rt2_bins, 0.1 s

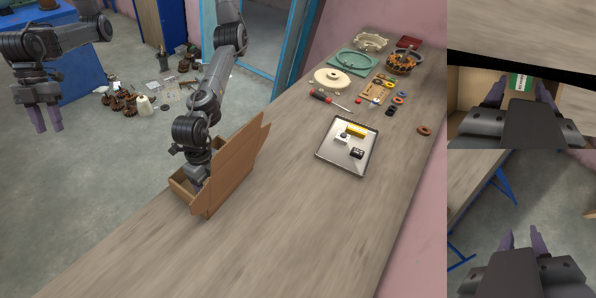R 501 -191 950, 46 10 -88, 20 -98 0, 36. L 589 278 831, 17 24 -96, 82 -57 1, 62. Base. Camera 917 328 1409, -64 -3 -77, -8 100 2

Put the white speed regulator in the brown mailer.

0 128 128 128 128 128 128 156 125 126 145 128 128 128 87 128 128 128
